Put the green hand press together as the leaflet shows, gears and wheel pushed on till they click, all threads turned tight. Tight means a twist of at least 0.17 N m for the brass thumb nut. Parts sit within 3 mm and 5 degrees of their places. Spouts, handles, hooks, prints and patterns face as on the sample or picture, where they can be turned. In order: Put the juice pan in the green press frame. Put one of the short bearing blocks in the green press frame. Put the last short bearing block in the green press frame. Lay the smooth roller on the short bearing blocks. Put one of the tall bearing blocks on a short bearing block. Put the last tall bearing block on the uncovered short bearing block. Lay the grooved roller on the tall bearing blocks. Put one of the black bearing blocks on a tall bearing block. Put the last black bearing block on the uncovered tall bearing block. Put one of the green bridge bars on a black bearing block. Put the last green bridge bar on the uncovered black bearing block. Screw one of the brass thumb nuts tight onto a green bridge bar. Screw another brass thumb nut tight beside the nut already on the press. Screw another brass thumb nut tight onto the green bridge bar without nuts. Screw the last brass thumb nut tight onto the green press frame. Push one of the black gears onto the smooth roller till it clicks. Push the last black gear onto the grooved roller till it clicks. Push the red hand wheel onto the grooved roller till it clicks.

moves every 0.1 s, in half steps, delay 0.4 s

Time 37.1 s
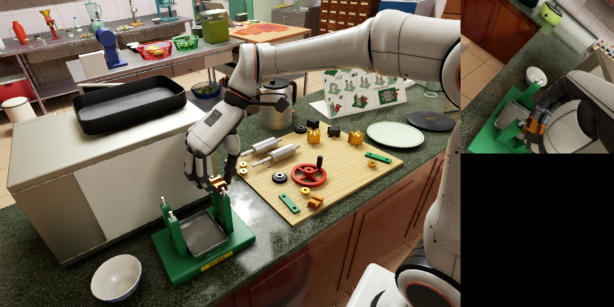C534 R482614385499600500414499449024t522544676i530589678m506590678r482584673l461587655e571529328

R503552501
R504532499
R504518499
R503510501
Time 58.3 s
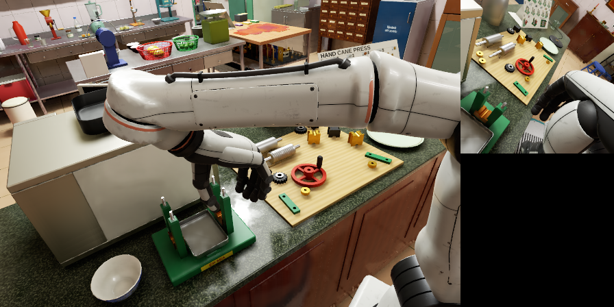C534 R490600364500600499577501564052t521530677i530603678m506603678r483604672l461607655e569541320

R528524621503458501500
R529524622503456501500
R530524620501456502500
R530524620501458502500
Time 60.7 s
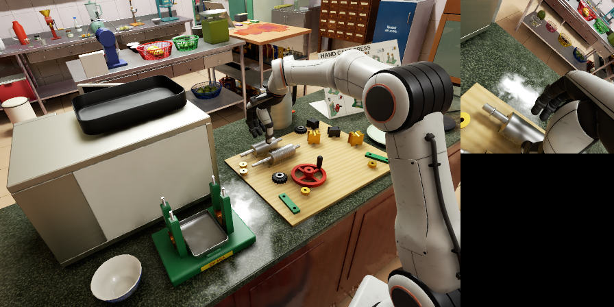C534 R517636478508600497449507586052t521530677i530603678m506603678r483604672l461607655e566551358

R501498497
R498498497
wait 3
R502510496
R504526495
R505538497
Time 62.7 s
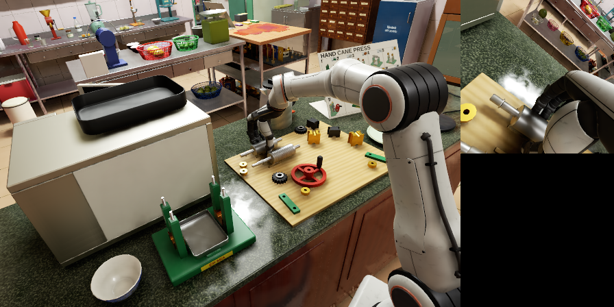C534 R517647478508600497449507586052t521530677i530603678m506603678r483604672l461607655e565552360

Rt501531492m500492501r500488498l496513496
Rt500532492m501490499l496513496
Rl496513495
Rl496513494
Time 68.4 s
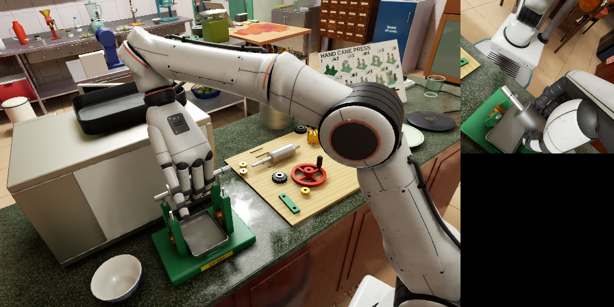C534 R467603379483597517557524422036t524544679i532604681m505599687r479595676l446675621e542552340

R516488502492480520500
R516488502494484516500
hold
R503492498
hold
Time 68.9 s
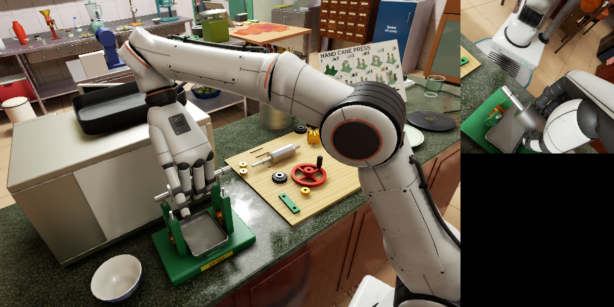C534 R467604379480597515559524423036t524544679i532604681m505599687r479595676l446675621e543551340

R505494497
R503508498
R503526498502500499500
R503550498
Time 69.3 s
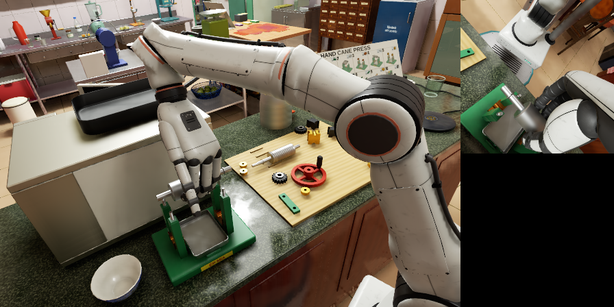C534 R468603379472595511563527427036t524544679i532604681m505599687r479595676l446675621e547549339

R506564498
R504572499
R504570499
R506568498
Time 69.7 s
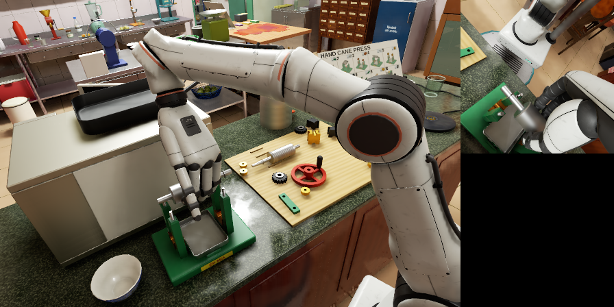C534 R468607379473596512563527427036t524544679i532604681m505599687r479595676l446675621e547549338

R507562500498500501500
R506542501
R504524499
R504508499
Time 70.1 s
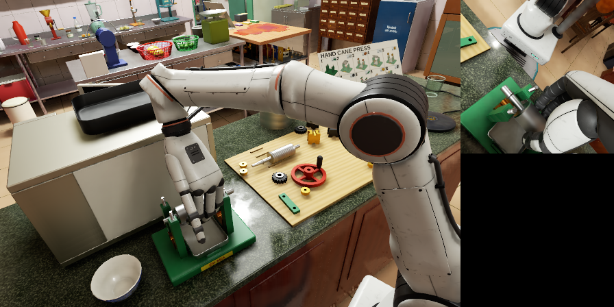C534 R468626379473596512563527427036t524544679i532604681m505599687r479595676l446675621e548549338

R504502499
R504496499
hold
hold
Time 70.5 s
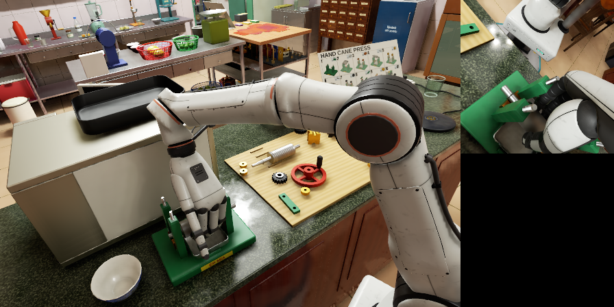C534 R468636379473596512563527427036t524544679i532604681m505599687r479595676l446675621e547549338

Rt499483499i496508499m502508499r499511500
Ri495508499r500511500
Rt501481499i495507498m503508498r500512500
R501506502t498481498i500502499m500508498r501505499
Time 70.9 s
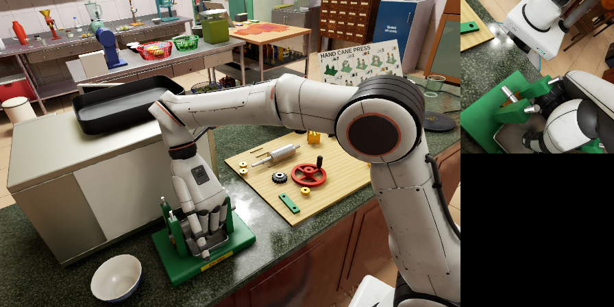C534 R468637379473596512563527427036t524544679i532604681m505599687r479595676l446675621e547549338

Rt498494499i502496499m499508498r502501498
Rt498502499i503495499m498505497r502499498
Rt499507500i502496499m499500497r502499498
Rt499505500i501498500m500496498
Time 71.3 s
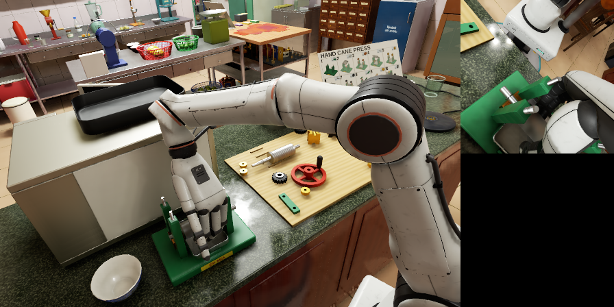C534 R468636379473596512563527427062t524526678i527611679m507607685r479607676l446675621e547549338

Rm500495497
Rm500495497
Rt500501500
hold
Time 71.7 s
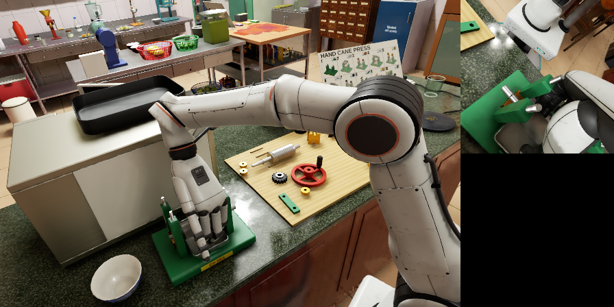C534 R468637379473596511563527427063t521525677i530606678m506612681r482606673l446675621e547549339

hold
hold
R502496499
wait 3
R503480501
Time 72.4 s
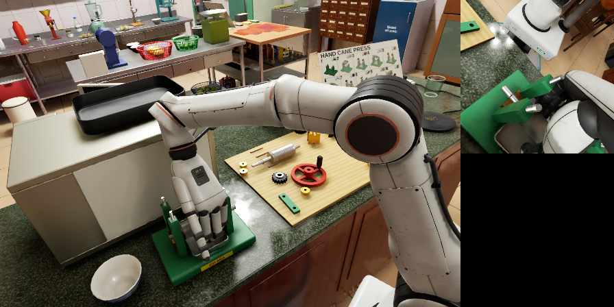C534 R468637379473596511563527427058t521527677i530606678m506606678r482606673l446675621e547549339

R503456501
R501422502
R501396502i500497499
R502380499
R503378501502500499500i499500500
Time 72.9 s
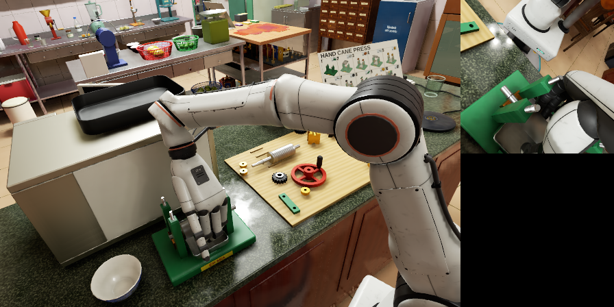C534 R468636379473596511563526427058t521527677i530606678m506606678r482606673l446675621e547549339

R513396506502494499500i500501500
R531418510501486497500
R563454525504474495500
R591484538507462496500
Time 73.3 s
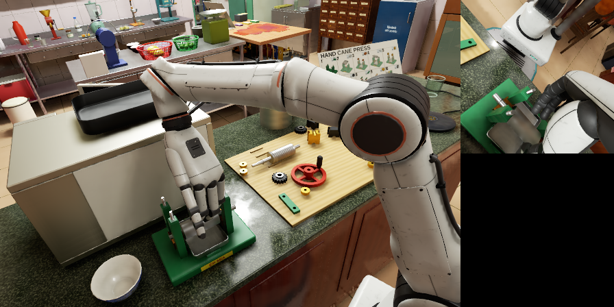C534 R468615379473596511563527427057t521527677i530605678m506606678r482606673l446675621e548548338

R612506545506452494500
R621518547507448493500
R622524548507448493500
R622526548508448490500
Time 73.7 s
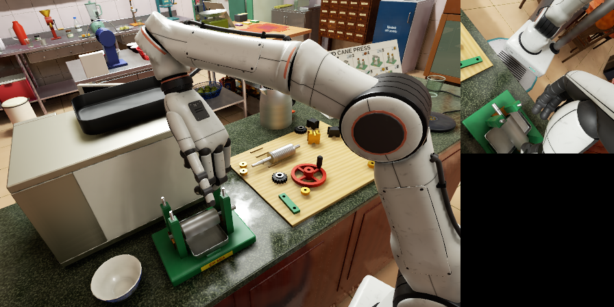C534 R475598382473596510571527435058t521527677i530606678m506606678r482606673l446675621e550548338

R621526551508448490500
R619526552508448490500
R617524556508448490500
R612524560508448490500
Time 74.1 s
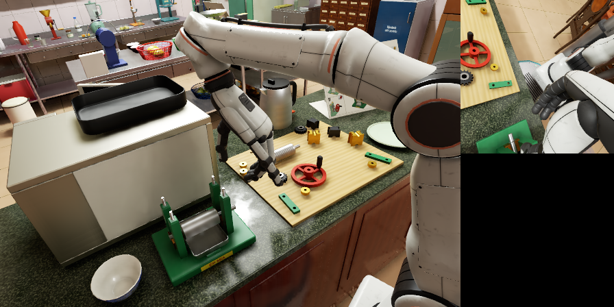C534 R502601393472596503592528471058t521527677i530606678m506606678r482606673l446675621e568542328

R610526563509448492500
R608526567509448492500
R604526572511446491500
R602526576511446491500
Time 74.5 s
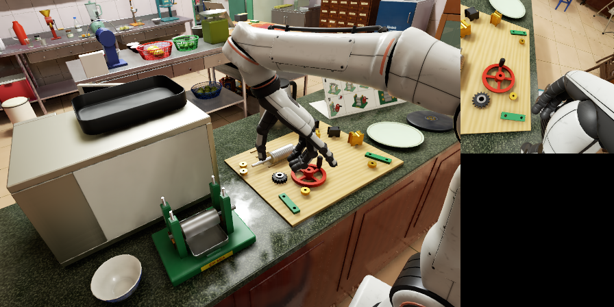C534 R527607404476597498597524511058t521527677i530606678m506606678r482606673l446675621e579540318

R595524581510448493500
R594526586512448492500
R592526590512448492500
R585524590512450492500
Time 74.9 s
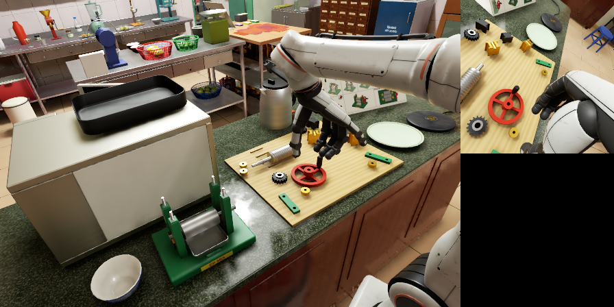C534 R547612417481598494587519545058t521527677i530606678m506606678r482606673l446675621e583541312

R580524591512452492500
R575524590511454495500
R570522586511458495500
R564518577511462495500
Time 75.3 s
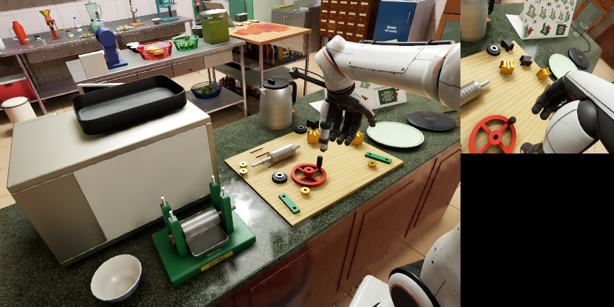C534 R567618435488599492563514576058t521527677i530606678m506606678r482606673l446675621e581541311

R557516567511464495500
R555516564509466496500
R553518565508468497500
R552518564508468497500
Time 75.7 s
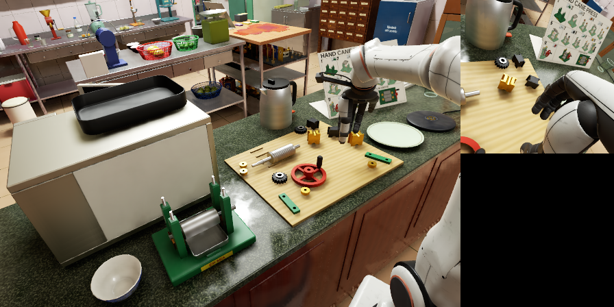C534 R583623454494600493533509594058t521527677i530606678m506606678r482606673l446675621e579541323

R548520557508470497500
R541520550508474497500
R527522533506484498500
R517520518504492499500
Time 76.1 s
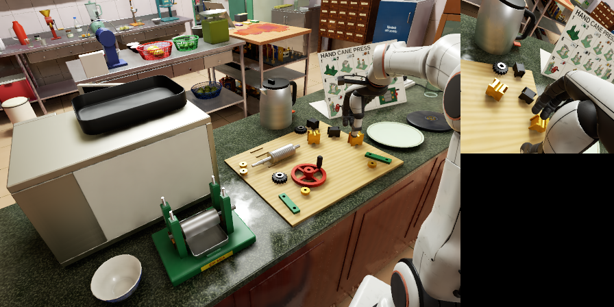C534 R595627469498600496507504600058t521527677i530606678m506606678r482606673l446675621e583543338

hold
hold
R499498498
hold
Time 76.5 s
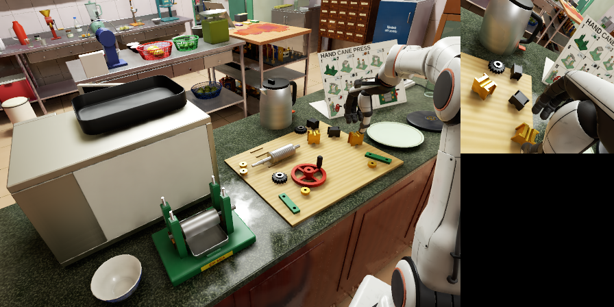C534 R604631479500600499488501599058t521527677i530606678m506606678r482606673l446675621e587546349

hold
hold
hold
R498498497
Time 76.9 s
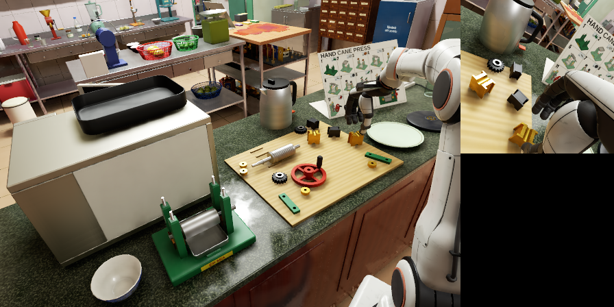C534 R605633480500600500486500599058t521527677i530606678m506606678r482606673l446675621e588547351

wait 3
R499508498500498500500t501502500i500496500m500495500r500494499l512476523
R499520496t501508500l515464529
R499532496499500498500i500496500m500495500r500494500
R499534498t500501500i500496500m500495500
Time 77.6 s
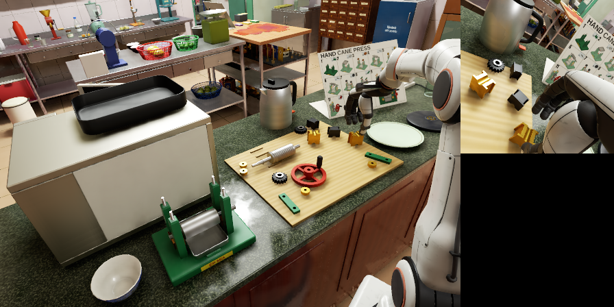C534 R605633480500600500487500599058t521527677i530606678m506606678r482606673l446675621e588547350

R499530498t500501500i500496500
R501520497t500501500m500498500l500496502
R499508498t500503500l500492504
Rt500502499i500499500m500499500l501488505
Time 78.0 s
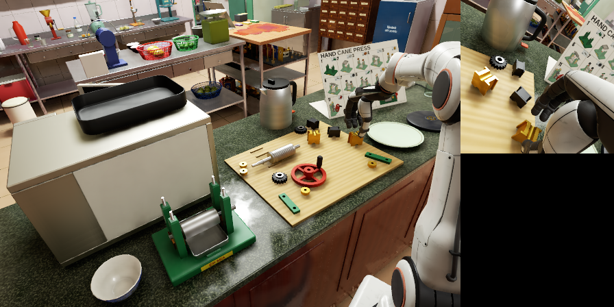C534 R605637480500600500486500599047t522533677i530602678m506601678r482600672l460642648e588547351

Rt500501500m499500500l501488503
Rt500503499i500499500m500499500
Rt500499500m500498500r500497500l500499500
Rt500502500i500496500m500495500r500494500l500496500
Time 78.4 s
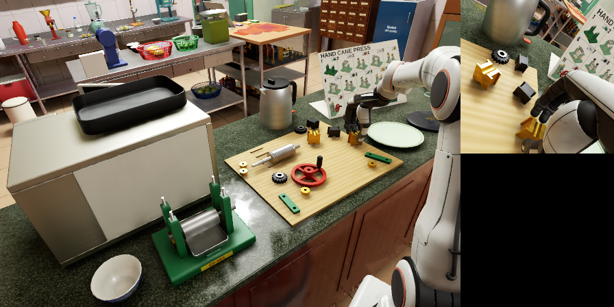C534 R605642480501600500486500599042t522534677i530598678m506598678r482599673l460635652e588548352

Rm500495500l500495500
Rt500502500i500496500m500495500r500494500
Rt500503500i500496500m500495500r500494500l500496500
Rm500495500r500494500l500495500
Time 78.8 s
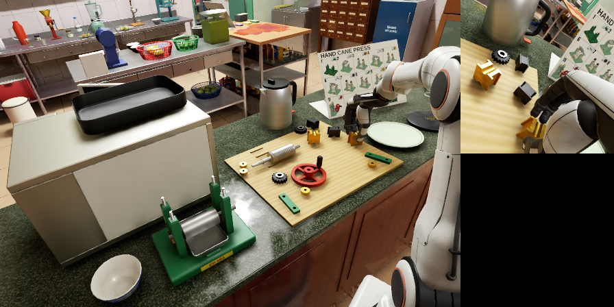C534 R605642480501600500486500599039t522537676i530597678m506596678r482598673l461624655e588548352

Rt500503500i500496500m500495500r500494500l500495500
Rt499503500i500496500m500500499r500494500l500496500
Rt499499500i500496500r500494500l500495500
Rt500502499i500500499m500497499r500499500l500492500
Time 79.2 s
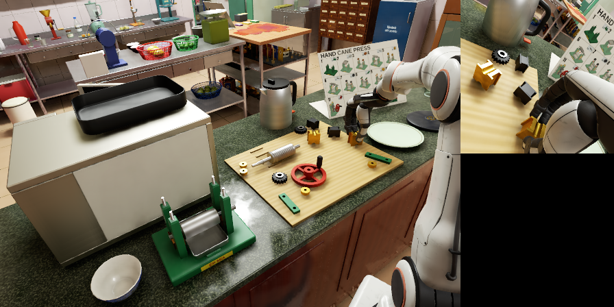C534 R605642480501600500486500599031t522538676i530592678m505590678r482590673l461618655e588548352

Rt501510498i500497499m500495500l500488500
Rt502517496i500494498m500494499l500485500
Rt502517496i499493498l500484500
Rt501516496i499491498m501493498r500499500l500486500
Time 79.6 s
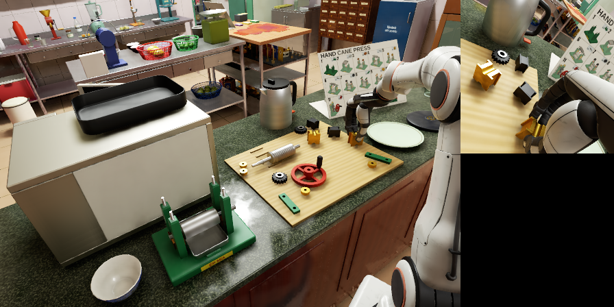C534 R605642480501600500486500599028t521539677i530588678m505588677r482581673l461610655e588548352

hold
hold
hold
R501482497
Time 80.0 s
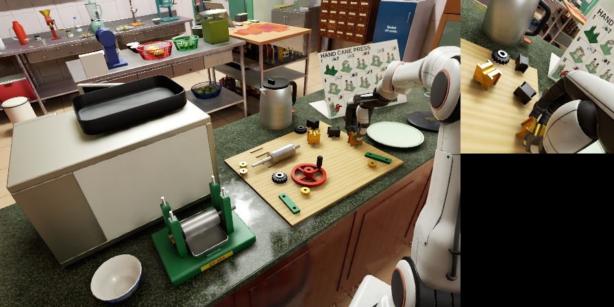C534 R605642480501600500486500599024t522542676i530588678m505587678r482583673l461591655e588548352

R497460495500498500500
R478432481500490500500
R453418462500478500500
R428426443500466500500
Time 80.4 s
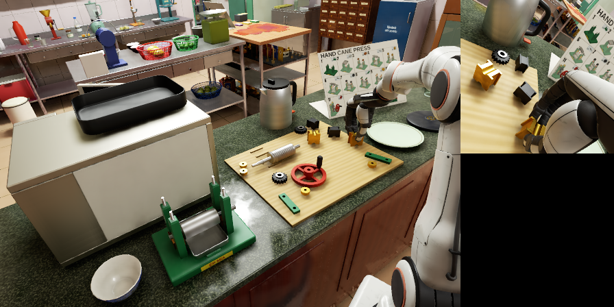C534 R605642480501600500486500599024t522542676i529587678m506586678r482582673l461585655e588548352

R410446430500458500500
R403460423500456500500
R400466420498454501500
R398468419497454502500
